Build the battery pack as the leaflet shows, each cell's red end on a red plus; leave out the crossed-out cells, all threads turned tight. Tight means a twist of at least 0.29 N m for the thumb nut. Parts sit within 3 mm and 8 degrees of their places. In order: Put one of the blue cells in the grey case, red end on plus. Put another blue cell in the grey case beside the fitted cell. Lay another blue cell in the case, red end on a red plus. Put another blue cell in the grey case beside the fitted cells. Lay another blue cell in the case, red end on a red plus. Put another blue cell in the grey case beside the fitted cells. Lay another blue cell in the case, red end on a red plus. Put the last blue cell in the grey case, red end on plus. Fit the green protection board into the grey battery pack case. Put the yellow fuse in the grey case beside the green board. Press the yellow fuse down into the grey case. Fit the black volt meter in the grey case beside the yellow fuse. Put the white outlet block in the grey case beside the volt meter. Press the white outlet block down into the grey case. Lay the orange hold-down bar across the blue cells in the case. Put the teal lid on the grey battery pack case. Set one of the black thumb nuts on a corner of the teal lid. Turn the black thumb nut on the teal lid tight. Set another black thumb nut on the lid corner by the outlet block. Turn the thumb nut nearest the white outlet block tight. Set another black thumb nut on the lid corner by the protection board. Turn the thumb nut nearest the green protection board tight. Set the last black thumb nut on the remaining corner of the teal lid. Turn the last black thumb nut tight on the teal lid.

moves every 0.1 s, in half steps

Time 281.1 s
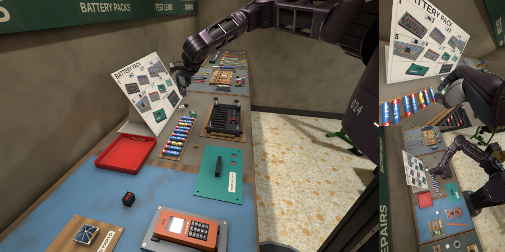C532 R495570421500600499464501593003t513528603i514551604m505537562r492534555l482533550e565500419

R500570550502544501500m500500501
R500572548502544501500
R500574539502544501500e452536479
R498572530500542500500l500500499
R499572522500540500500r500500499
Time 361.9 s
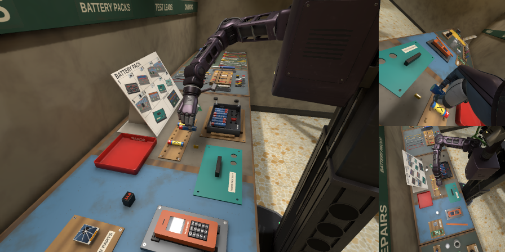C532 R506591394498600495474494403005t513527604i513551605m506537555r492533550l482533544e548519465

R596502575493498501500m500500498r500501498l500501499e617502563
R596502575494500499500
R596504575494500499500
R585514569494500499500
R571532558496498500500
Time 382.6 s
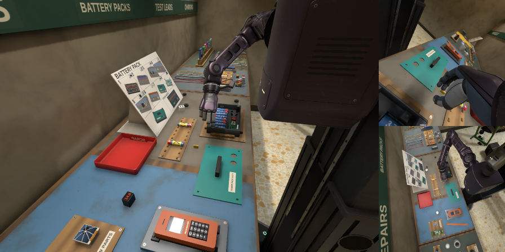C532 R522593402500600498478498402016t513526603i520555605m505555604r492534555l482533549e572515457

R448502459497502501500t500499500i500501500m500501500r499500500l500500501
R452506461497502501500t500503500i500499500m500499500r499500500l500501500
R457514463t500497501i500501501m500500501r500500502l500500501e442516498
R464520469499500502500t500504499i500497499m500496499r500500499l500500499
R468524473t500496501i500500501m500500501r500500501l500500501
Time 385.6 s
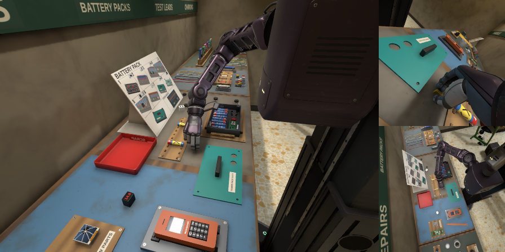C532 R508610390499600494481494402016t513525604i520554606m505554605r491534556l482533550e547529453

hold
Ri500494500m500495500
Rt500504500i500496500m500496500
Rt500504500i500495500m500496500
Rt500504500i500495500m500495500
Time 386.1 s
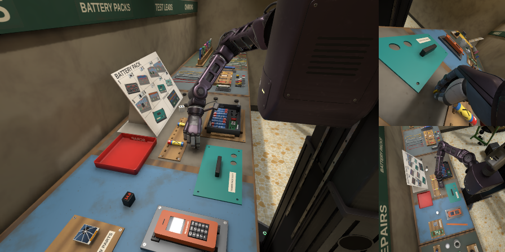C532 R508610390499600494481494402002t513531605i520545606m505546605r491534556l482533550e547529453

Rt500501500i500499500m500499500
Rt500507497i499497498m500498498r500500499l501500499
Rt501513495i498494497m500496497r500500497l501500498
Rt502517494i499495497m500494497
R500484500i499496497l501500498
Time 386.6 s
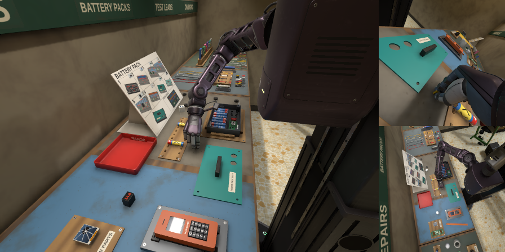C532 R508610390499600494481494402000t512531604i520543606m506546605r491534553l482533548e547529454

R505454504t503517494i499495497m499492497r500500498l501500498
R522438521i498493496r500500498
R549444548502502501500r500500498l500500498
R573464572
R585484584500502500500i498491497m499492496r500500498l500500498
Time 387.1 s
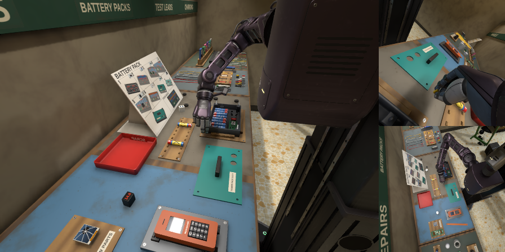C532 R519598402498600495480495402000t513532604i520545605m505545605r492534551l482533546e564519457

R588496587498504499500
R588500587r500501498l500501498
R588500587501502498500
R587500589503502499500e579466480
R583502585e569478478
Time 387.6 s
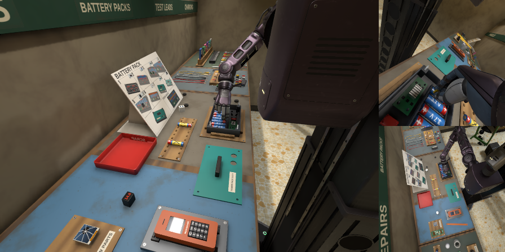C532 R542598425499600495477495403000t513532604i521544606m505545605r492534548l482534544e588507454

R573504576500502500500r500501499l500501499
R560512562
R542528543
R524528526
R507516510503500499500
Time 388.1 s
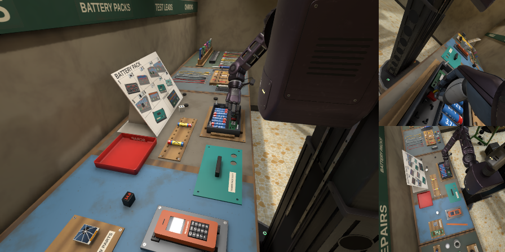C532 R554603438498600495476494403000t513532604i521544606m505545605r492535548l482535543e594506452

hold
hold
hold
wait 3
R496500498
hold
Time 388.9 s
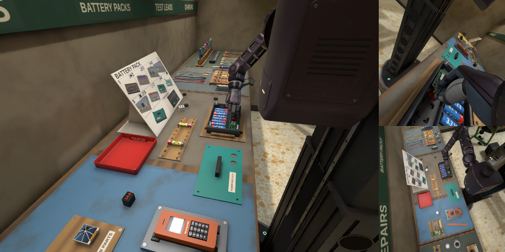C532 R554603438499600495476495403000t513532604i521544606m505545605r492535548l482535543e593507452

hold
hold
R499498497500502500500
R501500498498506499500t503515495i497491496r500501499
R501504498498510499500
R501506498498508499500
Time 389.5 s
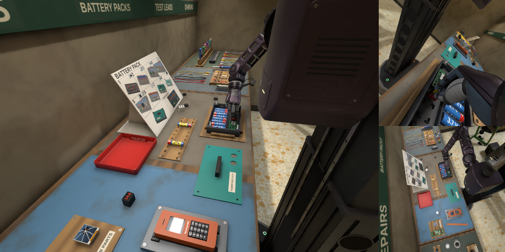C532 R554604438499600495472494404000t513532605i520544606m505545605r492536547l482535543e594507452

R499506497500504500500
R499508497
R499508497
R498504499
hold
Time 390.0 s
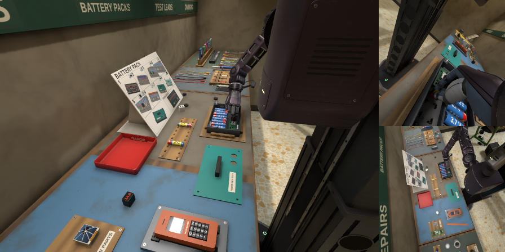C532 R554605438499600494470494405000t513532605i520544606m505545605r492536547l482535543e593507452

hold
Rt501508497i499495498m500496498
Rt500499500i500499500m500499500
Rt500498500i500502500m500502500
Rt500496500i500504500m500504500
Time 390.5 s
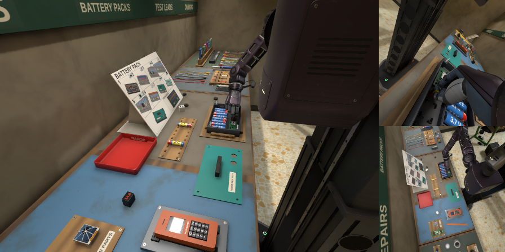C532 R554605438499600495470494405003t513530605i521545606m505546606r492536547l482535543e593508452

Rt500493500i500510500m500508500r500500501l500500501
Rt500495500i499508500m500507500r500497503l501498502
Rt500498500i499504500m500504500r500498505l500498504
Rr500499503l500499503
Rr500500502
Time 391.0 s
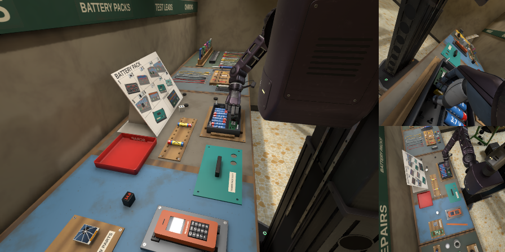C532 R554605438499600495470494405016t513525605i520553606m505553605r492534551l482533546e593508452

Rt499501500r500500502l500501503
R499498497
Rr500500502l500500501
R499494497r500500502l500500501
R498488499r500500502l501499501
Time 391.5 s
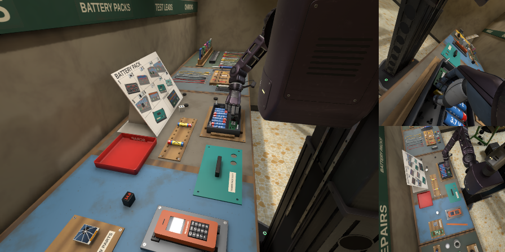C532 R554605438499600495470494405015t512526605i520553606m505553605r492534554l482534549e593507452

R498478499
R501464498
R499466497
R499480497
hold
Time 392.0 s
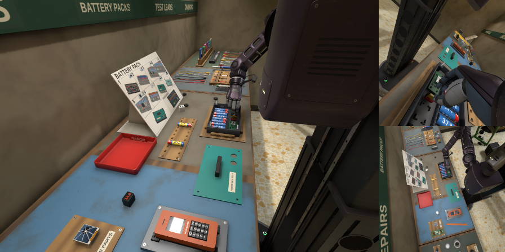C532 R554599438498600495470494405015t512526605i520553606m505553605r492534555l482533550e597504450

hold
hold
Rt504501500i501504500
Rt523511497i502517501m500510503r500499506l500500501
Rt539526487i503545493m500538503r499505527l500499511
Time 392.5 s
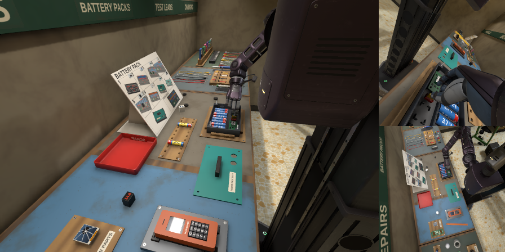C532 R554599438499600495470494405019t527531604i521565607m505560608r492533559l482533551e597504450

Rt537540473i502556481m499561490r495539545l494517534
Rt517546464i500543479m498555482r495583523l485553531
Rt497538469i499522484m498532483r495576501l484566510
Rt489523482m499514490l489552488
Rt493508493i499499501m500504497r499511493l497519490
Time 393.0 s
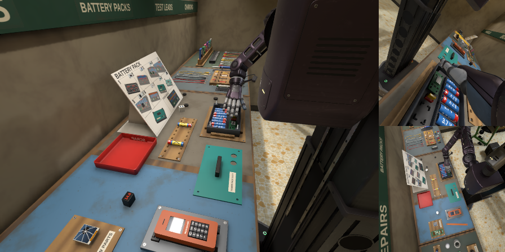C532 R554599438499600495470494405022t550586563i522617585m504624591r486615588l466599576e597504450

Rt497496504i495481515m499482511r500495504l499505495
Rt496483510i492454523m499442513r501463514l502485509
Rt488471511i494435516m501420485r504428497l509450508
Rt477464503i498444505m502438461r505430465l514436484
Rt476468495i500468497m502471464r504459455l511453466
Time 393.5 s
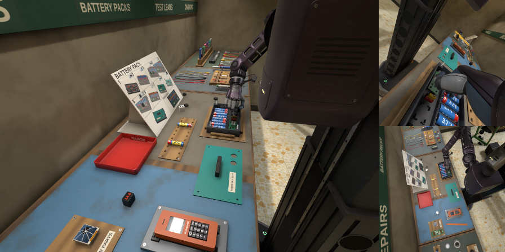C532 R554599438499600495470494405000t531554573i514547607m505539574r491537574l476539574e597504450

Rt484479494m501494483l508483469
Rt492491497m500498494
Rt495498498i500497499m500500496r500500497l501500496
R500502500496498500500t498499499l500500498
R498508504483496503500
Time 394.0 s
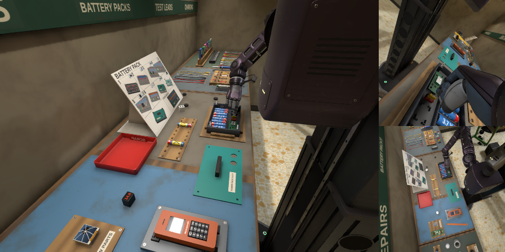C532 R555599438498600492471492405000t519539568i514541605m505537563r491533555l481532551e597505450

R496512505475494506500t499498500i500499500
R495512506473494508500
R496510505480494506500t499499500
R497510501489496504500
R499512497
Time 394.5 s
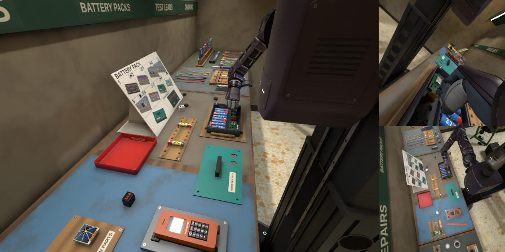C532 R554602439494596474476474406000t518537568i515539604m505537563r491533555l481532550e589510453

R499512497
R498512499
R498514499
R501518498
R501524498
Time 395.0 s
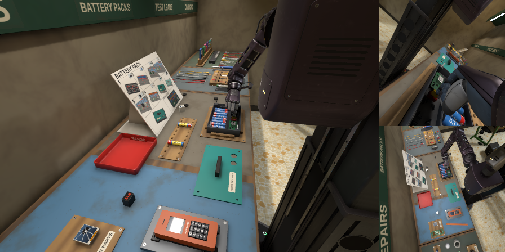C532 R554604438494596474476473407000t518537568i515538604m505537563r491533555l481532550e586511454

R499526502i500502501
R501526503
hold
Ri499504501
Ri499505502
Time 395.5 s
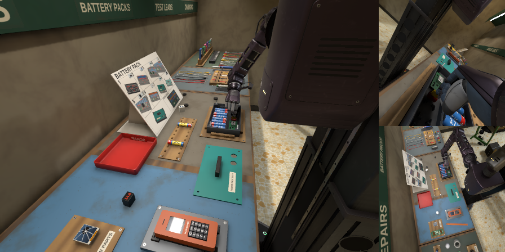C532 R554604438494596474476473407000t518537568i515538604m505537563r491533555l481532550e585512455

R501520503
R501510503i499505502
R499500502
R498492499
R498480495i500501500
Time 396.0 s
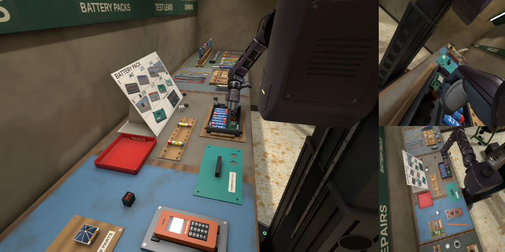C532 R554603439494597475476474406000t518537568i514543605m505537563r491533555l481532550e587511454

R498466495
R500456496i500498500
R499448497i500497499
R499456497i500498499
R501478498
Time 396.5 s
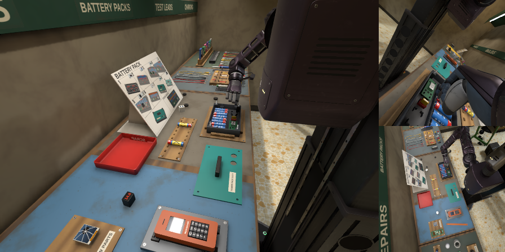C532 R554592439494597475476474406000t518537568i515538604m505537563r491533555l481532550e595506451

Ri500501501
R498500499
hold
Ri500501500
hold
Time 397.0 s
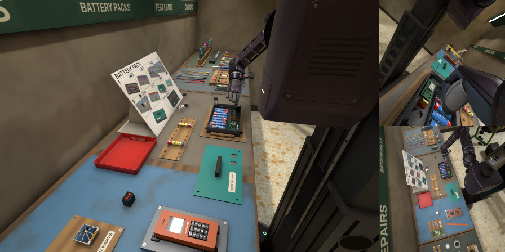C532 R554592439494597475476474406000t518537568i515539604m505537563r491533555l481532550e596506451

hold
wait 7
Rt500500502i499503501
Rt499499515i499515504m500501509
Rt497484532i500532504m499508527
Rt496464533i502540500m499532539l501501500
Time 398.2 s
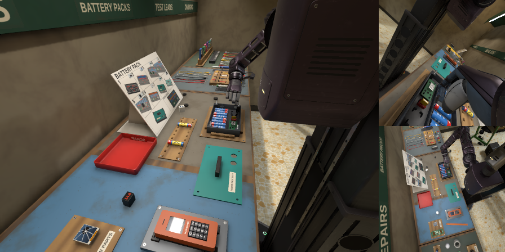C532 R554592439494597475476474406009t516530592i514563608m504540583r491533555l481532550e596506451

Rt496456520i506532497m501551531
Rt498468505i506520496
Rt499484498m502524501
hold
hold
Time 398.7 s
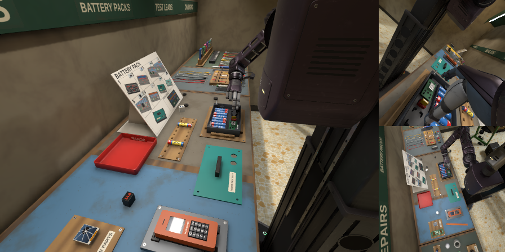C532 R554592439494597475476474406080t512490603i520589604m506589605r491533555l482533550e596506451

R476494474503502499500t500515501i500488501m500488500
R454490447t500516501i500488501
R432490422504502500500t500513500i500488500m500488500
R418496409504502500500t500510500i500490500m500488500
R410498401505502498500i500490500m500490500
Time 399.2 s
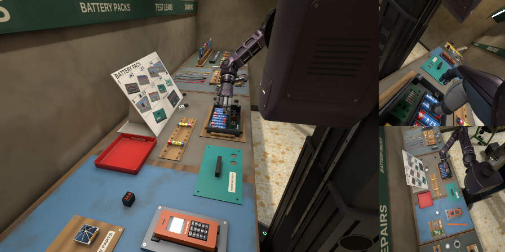C532 R539591422494597478475477406050t512509605i520571606m506571605r491533555l482533550e592507452

R410498401505502498500i500496500m500495500
R411498399504502500500t500501500i500501500m499500500
R410498397504504500500t500506500i500499500m500498500l500500499
R408498396504504500500t500499500i500499500m500499500
R408500396504502500500t500505499i500496499m500496499e381540506
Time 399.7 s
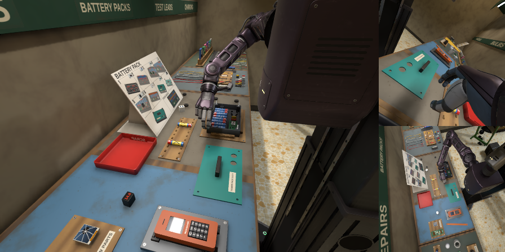C532 R516591396496598483472482406042t512513605i520568606m505567605r492533555l482533550e571515457

R409500398506502501500t500498500i500498500m500499500l501500500
R409498398507502499500
R410498397505504498500
R409500398504504500500
R411500399506504501500
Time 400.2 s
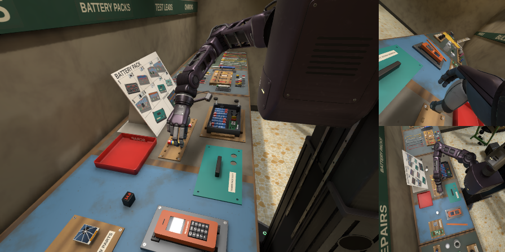C532 R493591371497599487471487405042t512512605i520566606m505566605r492533555l482533550e536524451

R411500399506502501500
R411500399505502498500e386518421
R411500399505504498500e395512412
R410500401506504501500
R412502402506504501500
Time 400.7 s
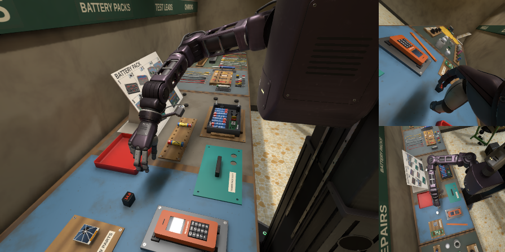C532 R470591345498600492469492405042t512512605i520566606m505566605r492533555l482533550e507529430

R420516410506502501500
R433530424504502500500
R456548452504502500500
R477554477
R494540495
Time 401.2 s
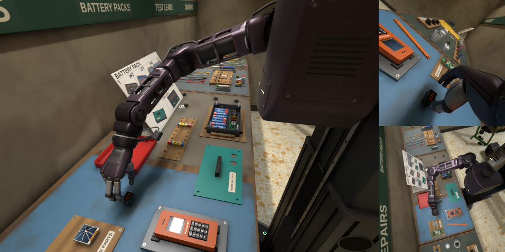C532 R458600331499600496467495406042t512512605i520566606m505566605r492533555l482533550e497535409

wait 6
R503500499
hold
hold
hold
R503508497
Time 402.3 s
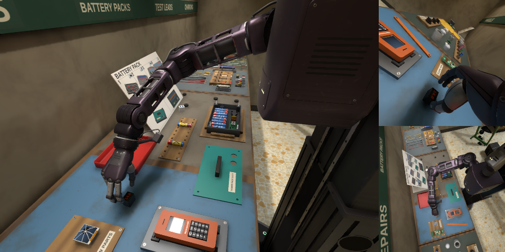C532 R458601331499600496467495406042t512512605i520566606m505566605r492533555l482533550e497536409

R505516498
R503520497e499506493
R503522497
R501518498
R501514498
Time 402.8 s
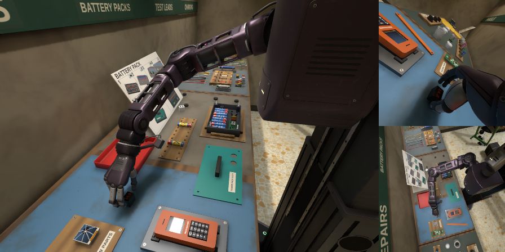C532 R459606331499600496467495406042t512512605i520566606m505566605r492533555l482533550e497538408

hold
hold
hold
Rt500512500i500488500m500488500
hold
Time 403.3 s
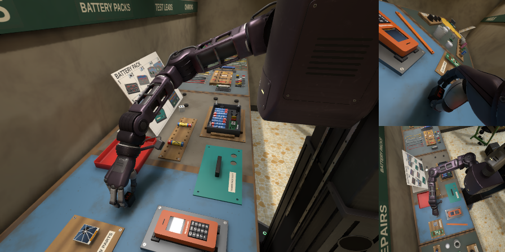C532 R459607331499600496467495406030t512517605i520560606m505560606r492533555l482533550e497539408

Rt500512500i500487500m500488500
Rt500501499i500498499m500499499
Rt501510497i499496498m500497498
Rt502519494i498493497m499494497r500500498l500500498
Rt503523493i498489497m499491497
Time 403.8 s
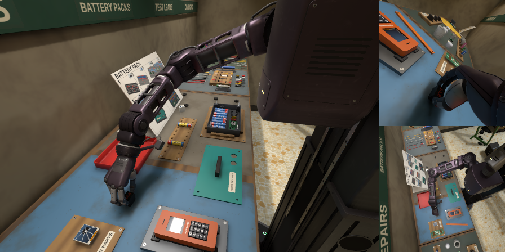C532 R459607331499600496467495406023t512521604i520557605m505557605r492533554l482533549e497539408

Rm499490496r500500497
R503482499l501500498
R505450502r500500498
R521432522r500500498l500500498
R547438552
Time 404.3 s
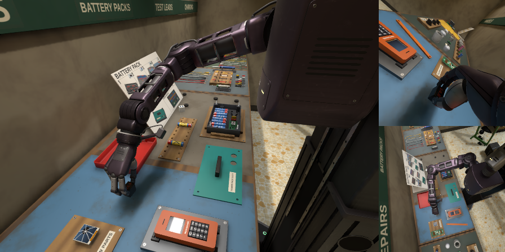C532 R461597334498600496467495406023t513521604i520556605m505556605r492533551l482533546e497534412

R570458579500498500500t502521494r500500498l500500498
R585480595e562474602
R589496601501498498500
R590500599501496498500t501521493r500501498l500501499
R590502599
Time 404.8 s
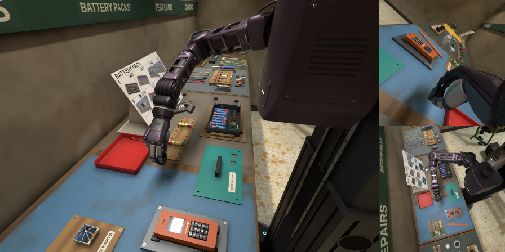C532 R482593359498600496469495405023t512521604i520556605m505557605r492534548l482534544e514528437

R590502599
R589502601501498498500
R589502601
R588500598501496498500r500501499l500501499
R590500599
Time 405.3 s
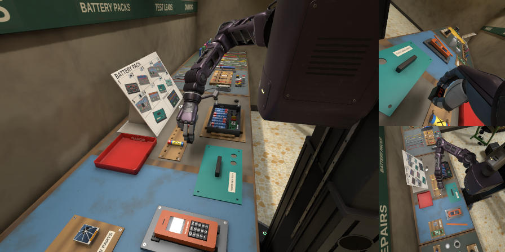C532 R503593383498600496470495405022t512521604i520556605m505557605r492534548l482535543e544521454

R587500600
R589502601501498498500
R589502601r499501500
R589502601501496498500
R586502602
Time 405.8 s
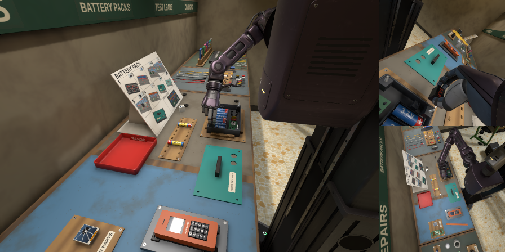C532 R528593412499600496473496404022t512521604i520556605m505557605r491536547l482535543e579512456

R586502602
R586500602500498500500
R588500603e580490468
R583504598e561500472
R577512589501498498500e539506482
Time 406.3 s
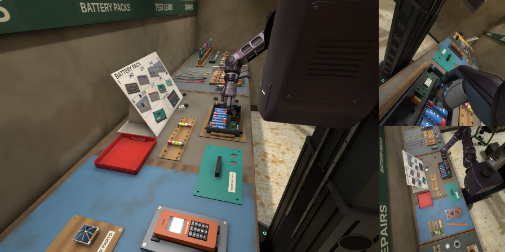C532 R550594438498600495473495404022t512521604i520556605m505557605r491536547l481535543e600508449

R559526570
R533544543
R514544522503498499500
hold
R500506500
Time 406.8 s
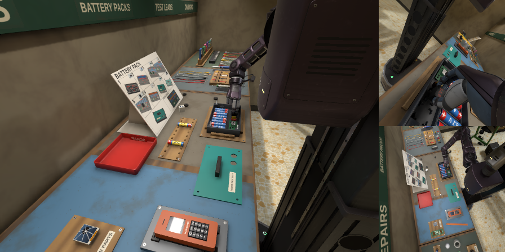C532 R556601446498600496475496403022t512521604i520556605m505557605r491536547l481535543e598510449

hold
hold
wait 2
R496498498
hold
R497498497
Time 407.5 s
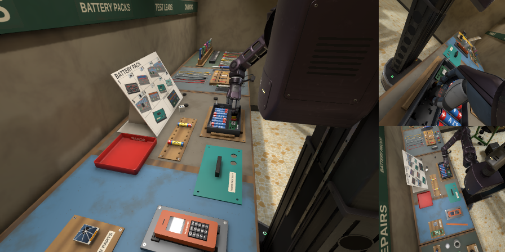C532 R556601446499600496475496403022t512521604i520556605m505557605r491536547l481535543e598510450

hold
hold
hold
R499504497499500497500
R499506497500502496500
R499508497
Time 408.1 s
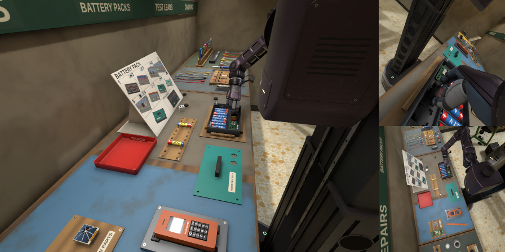C532 R556602446500600496474496403022t512521604i520556605m505557605r491536547l481535543e597510450

R499510497
R498512499
R498512499
R498508499
hold
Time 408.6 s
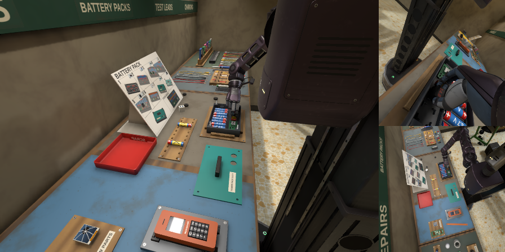C532 R556605446500600496474496404022t512521604i520556605m505557605r491536547l481535543e595511451

R498498499
hold
R499500497
R499500497
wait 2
R498502499t503526491i498485495m500488496
